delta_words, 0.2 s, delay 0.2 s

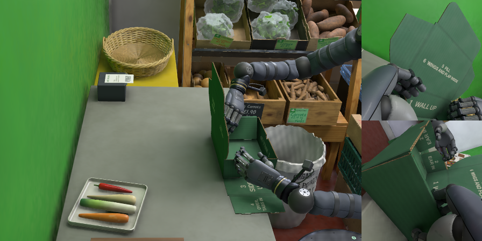R 207 914 1463, -48 85 -22, 14 -18 -97, 34, tips 15 37 123, 21 90 126, 4 81 125, -13 80 122, -28 79 110. L 267 862 1224, -15 11 98, 94 34 10, 48, tips 18 -18 125, 21 -80 125, 4 -80 125, -11 -84 121, -28 -84 109. Base. Camera 954, 3 52 85, 100 -5 0

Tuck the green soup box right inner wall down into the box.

R up 1 near 1 tipnear 2 close 31t504530488i499479498m500478495r501497500l501503499 L left 1 down 6 tipright 1 open 4t497503500i500500500m500501500r498502500l500501500 B500500500
